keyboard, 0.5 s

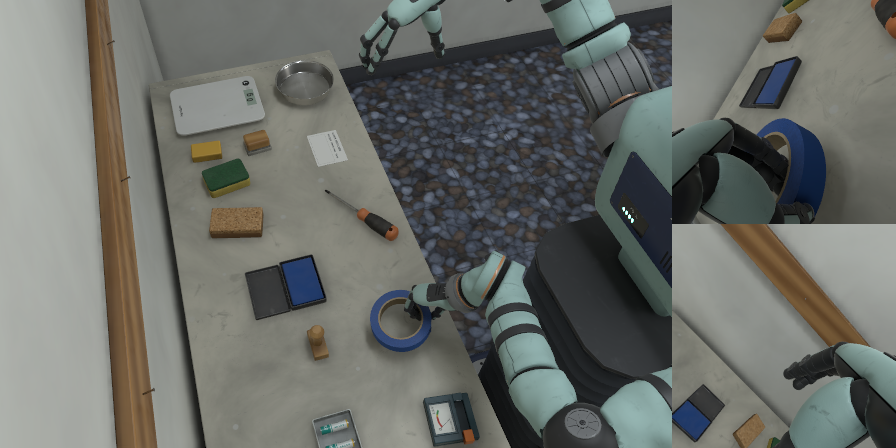R 91 508 648, 0 100 0, -96 0 -28, 81, tips 13 -10 103, 18 89 104, 3 90 105. L 159 973 510, 0 100 0, 97 0 -23, 14, tips 13 -24 104, 17 -54 105, 4 -47 106. Camera 1038, 0 81 59, 100 0 0

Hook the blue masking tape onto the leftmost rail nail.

L> a33 r85 s39 k5 e3 j18 x14 middle 0 0 -1
